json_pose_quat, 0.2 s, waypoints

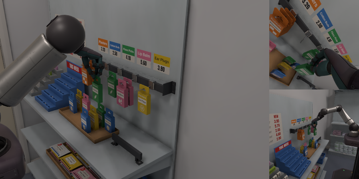R 536 150 285, 4 -26 -97, 100 0 4, 0, tips 15 40 124, 24 53 125, 6 53 125, -9 41 57, -21 40 52. Base. Camera -1 -759 642, 60 71 -37, 77 -64 1
{"arm": {"position": [0.536, 0.150, 0.285], "rotation": [0.106, 0.703, 0.699, -0.078], "gripper": 0.000, "thumb": [0.015, 0.040, 0.124], "index": [0.024, 0.053, 0.125], "middle": [0.006, 0.053, 0.125], "ring": [-0.009, 0.041, 0.057], "little": [-0.021, 0.040, 0.052]}, "base": [0.000, 0.000, 0.000]}

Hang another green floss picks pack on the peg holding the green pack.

{"arm": {"position": [0.554, 0.155, 0.297], "rotation": [0.106, 0.698, 0.704, -0.077], "gripper": 0.001, "thumb": [0.016, 0.051, 0.120], "index": [0.022, 0.048, 0.123], "middle": [0.006, 0.048, 0.122]}, "base": [0.000, 0.001, 0.000]}
